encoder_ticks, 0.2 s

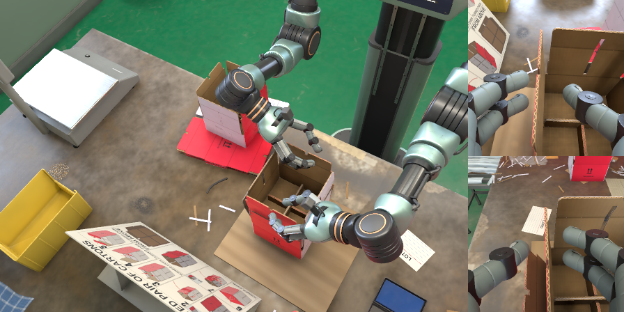R joints 15 -4 101 57 -102 19, 485 -19 275, 1 86 -52, 100 1 4, 29, tips 0 -24 145, 12 23 147, -12 23 147. L joints 47 -5 50 54 -92 9, 642 -3 277, -1 -84 -54, -100 -1 2, 30, tips 0 24 145, 12 -23 147, -12 -23 146. Torso joints 893. Base. Camera 959 199 1151, -37 -36 -85, -55 83 -12
2214,2007,3193,2701,882,2264,29,0,-24,145,12,23,147,-12,23,147,2581,1996,2616,2668,1006,2146,30,0,24,145,12,-23,147,-12,-23,146,893,0,0,2048

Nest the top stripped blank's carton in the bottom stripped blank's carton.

2216,2012,3187,2705,885,2261,20,0,-20,145,12,18,147,-12,18,147,2593,1995,2594,2667,1014,2138,20,0,19,145,12,-18,147,-12,-20,146,893,0,0,2048
